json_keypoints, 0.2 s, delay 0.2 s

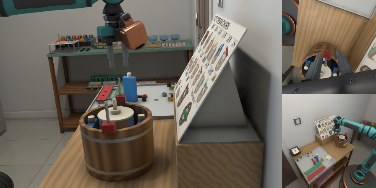R 496 238 1068, 0 -1 -100, 68 73 -1, 36. Camera 930 -628 1284, -37 87 -32, 93 37 -7
{"arm": {"points": [496.5, 238.6, 1188.2, 477.1, 217.4, 1068.4, 515.3, 258.0, 1068.0]}}

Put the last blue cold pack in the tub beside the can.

{"arm": {"points": [457.9, 342.1, 1160.1, 456.6, 314.0, 1040.2, 459.9, 369.7, 1040.1]}}
